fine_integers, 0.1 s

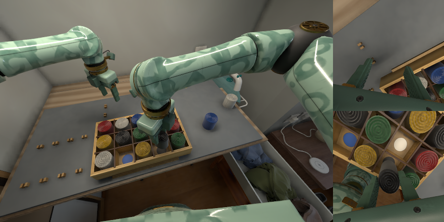R 334 -1 137, -1 0 -100, 82 -57 0, 39. L 545 196 131, 0 0 -100, -57 -82 0, 63. Base. Camera 133 -7 490, 64 -6 -76, -9 -100 0
33418,-122,13712,27811,14595,-96,3853,54506,19612,13134,-29976,9288,-25,6283,0,0,0

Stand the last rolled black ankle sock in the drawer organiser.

33482,-15,11068,27825,14605,-56,3453,54530,19598,13125,-29976,9288,-20,6283,19,12,-3
